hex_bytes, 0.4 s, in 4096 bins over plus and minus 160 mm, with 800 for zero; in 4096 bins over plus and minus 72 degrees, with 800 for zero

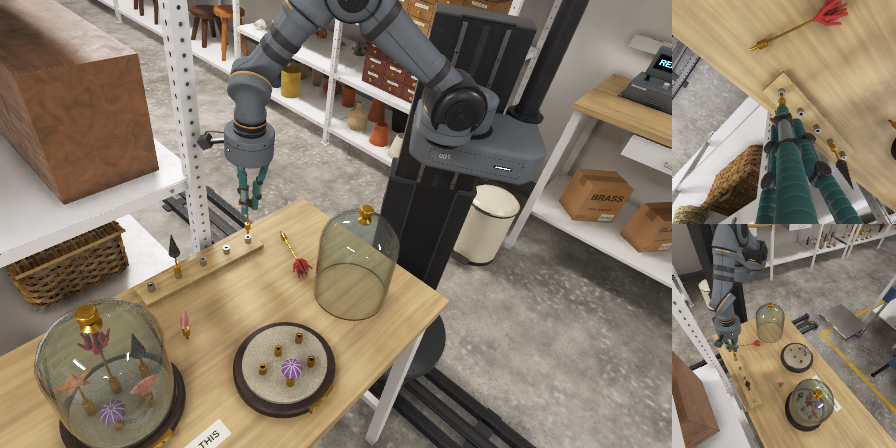R -131 623 766, -5 100 4, 70 6 -71, 16. Base. Camera 759, 8 65 76, 99 -12 0

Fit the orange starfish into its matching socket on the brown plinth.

7CB8547F6800800800E81800800800
